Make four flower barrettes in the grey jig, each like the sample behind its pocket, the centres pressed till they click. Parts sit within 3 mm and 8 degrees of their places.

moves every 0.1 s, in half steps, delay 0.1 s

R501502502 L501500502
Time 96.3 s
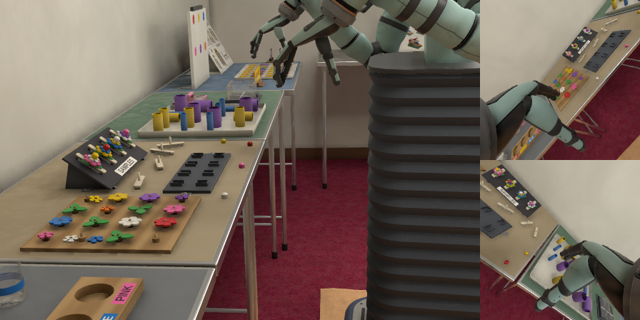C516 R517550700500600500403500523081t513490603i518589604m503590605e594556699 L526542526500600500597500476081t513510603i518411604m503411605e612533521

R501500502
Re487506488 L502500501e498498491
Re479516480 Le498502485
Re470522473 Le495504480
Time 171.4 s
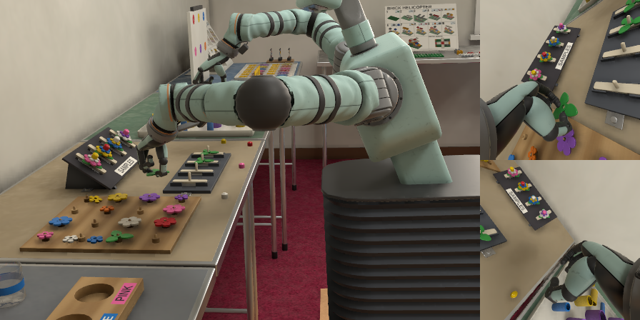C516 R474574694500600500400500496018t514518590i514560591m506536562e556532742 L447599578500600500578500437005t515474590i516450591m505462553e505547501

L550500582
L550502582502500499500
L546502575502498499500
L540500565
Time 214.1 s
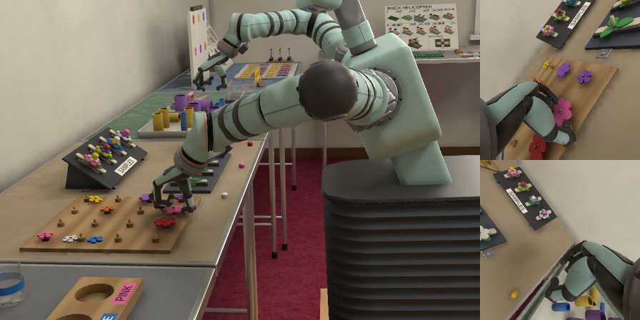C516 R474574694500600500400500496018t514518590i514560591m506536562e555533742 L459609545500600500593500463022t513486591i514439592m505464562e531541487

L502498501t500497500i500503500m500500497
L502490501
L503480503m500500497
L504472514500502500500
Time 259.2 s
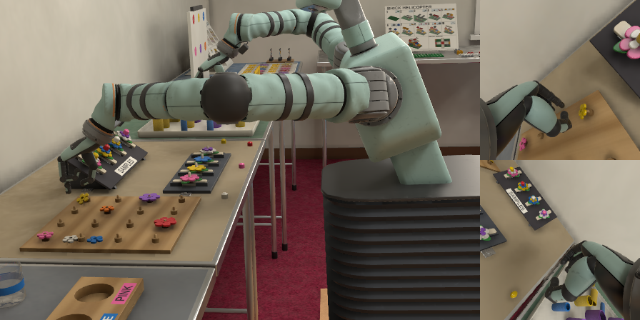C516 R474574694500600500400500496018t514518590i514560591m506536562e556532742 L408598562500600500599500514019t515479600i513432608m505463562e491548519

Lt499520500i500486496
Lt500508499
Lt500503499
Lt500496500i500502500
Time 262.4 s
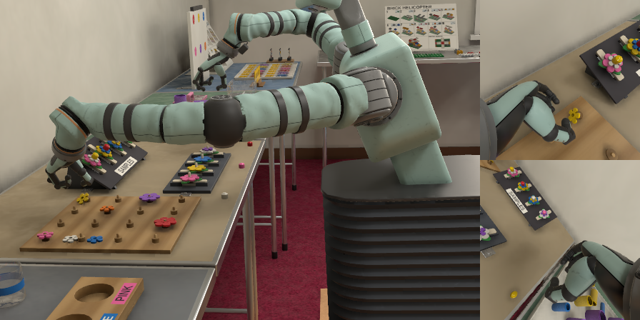C516 R473574694500600500400500496018t514518590i514560591m506536562e556532742 L406600564529587540594482471020t514483591i514438591m505463563e488560524

L503510503507508496500
hold
hold
hold
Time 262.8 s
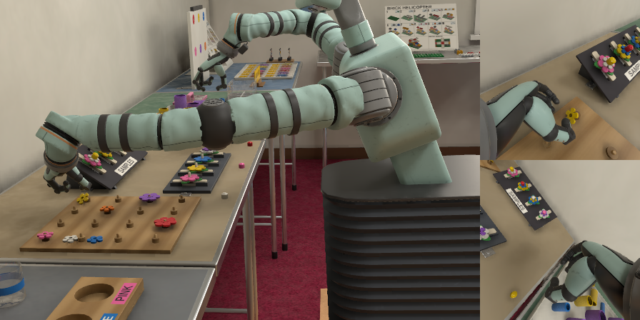C516 R473574694500600500400500496018t514518590i514560591m506536562e556532742 L406602565536582545591481462020t514483591i514438591m505463563e485562533

hold
hold
L508500500
hold
hold
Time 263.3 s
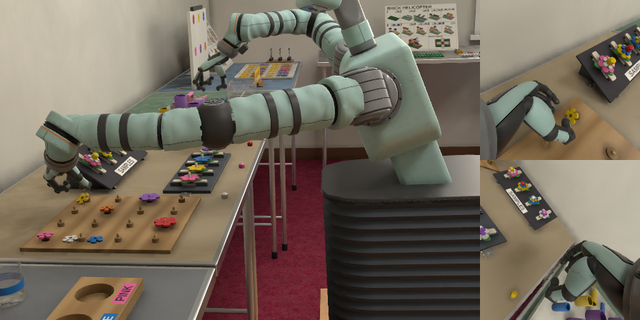C516 R473574694500600500400500496018t514518590i514560591m506536562e556532742 L406602565535582545591481462020t514483591i514438591m505463563e485562532

hold
L511514511502502501500
L517528521504502499500
L517532519
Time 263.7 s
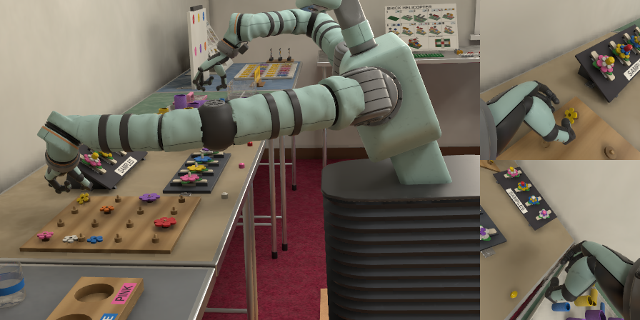C516 R474574694500600500400500496018t514518590i514560591m506536562e556532742 L407603566536582545590482462020t514483591i514438591m505463563e485563531

L515528514t500497500i500502500
L510516509t501495500i501505500
L505506504
Li500504501
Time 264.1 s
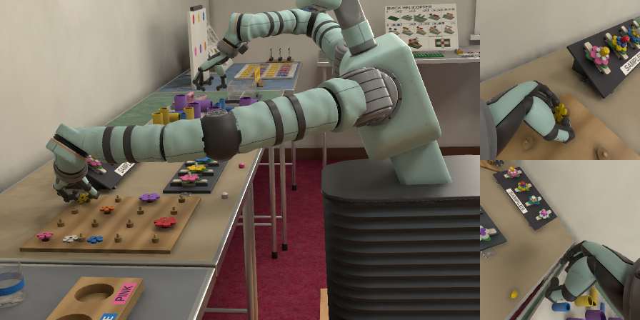C516 R474574694500600500400500496018t514518590i514560591m506536562e556532742 L409608569536581546590482461017t514481591i514440591m505463563e487566528

Lt500498500i500504501
Li500505500
Lt500498500i501506500
Lt500500499i500501500
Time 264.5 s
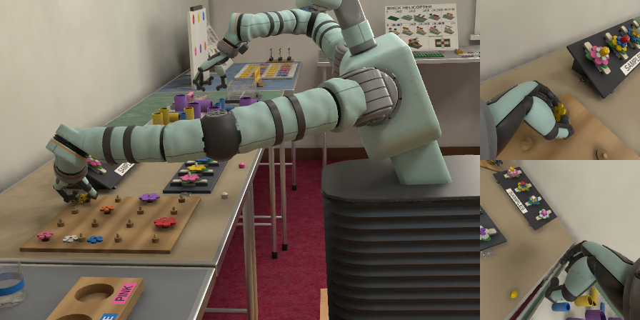C516 R474574694500600500400500496018t514518590i514560591m506536562e556532742 L409608569536581546590482461011t514478591i514445592m505463563e487566528

Lt500498499i500502499m500500499
Lt501496498i501504497m500500497
Lt500495498i501506497
Lm500500497
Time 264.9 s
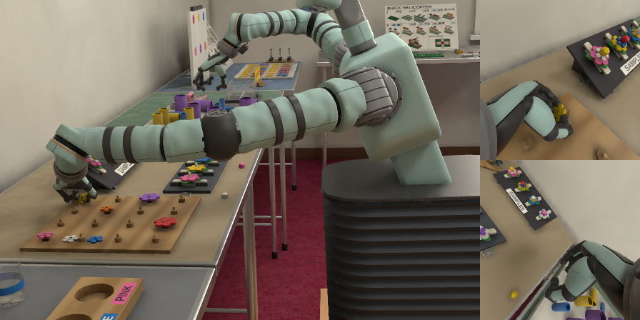C516 R474574694500600500400500496018t514518590i514560591m506536562e556532742 L409608569536581546590482461010t514477590i515447592m505463561e487566528

Lt500494499i501507498m500500497
hold
Lm500500497
L504492501t501494498
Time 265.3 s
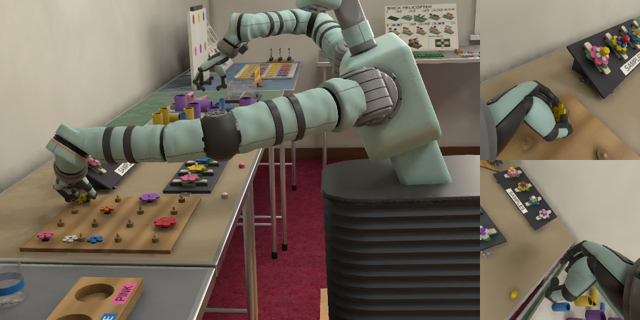C516 R474574694500600500400500496018t514518590i514560591m506536562e556532742 L409608569536581546590482461009t514476591i515447592m505463558e487566528

L504484501
L504486499497500503500m500500498
L506490500492500506500
L508494502487500509500
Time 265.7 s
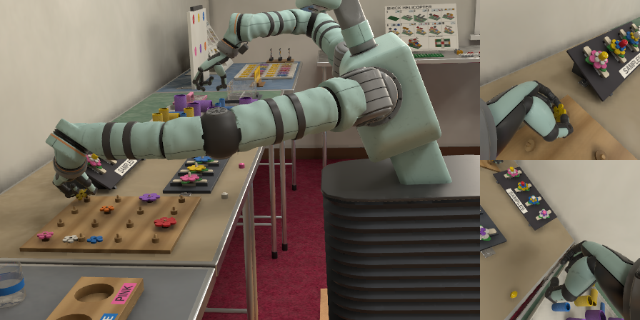C516 R474574694500600500400500496018t514518590i514560591m506536562e556532742 L409606569535582545590482461009t515476591i515447592m505463555e487565527

L507496504484500514500m500499498
L507498504481502517500
L507498504478502519500e506476485
L507500504476500518500
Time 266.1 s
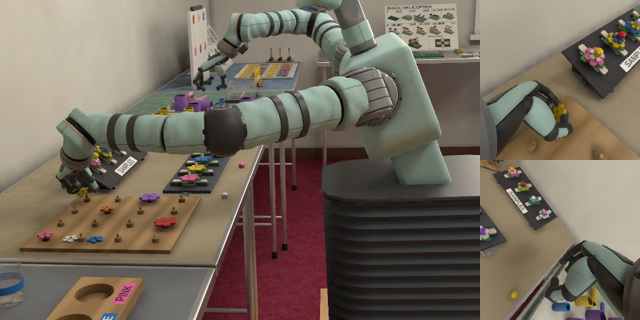C516 R474574694500600500400500496018t514518590i514560591m506536562e556532742 L409605570527590534592487463009t515476591i515447592m505462553e489562522

L507498504476500518500
L505498504476500518500
L505500505476500518500
L507500504479500517500
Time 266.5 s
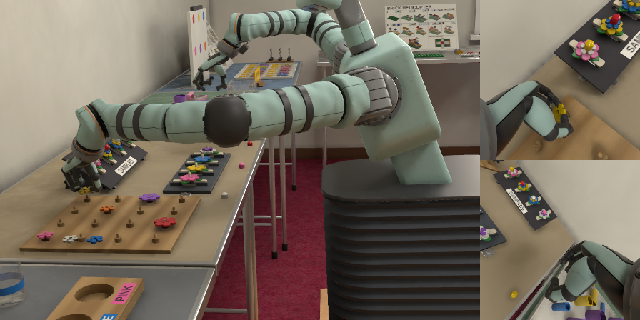C516 R474574694500600500400500496018t514518590i514560591m506536562e556532742 L410605570513598517593493465009t515476591i515447592m505462552e491557519

L505500504481500516500
L506502502486500513500
L504500501492500508500
L502500501495500503500
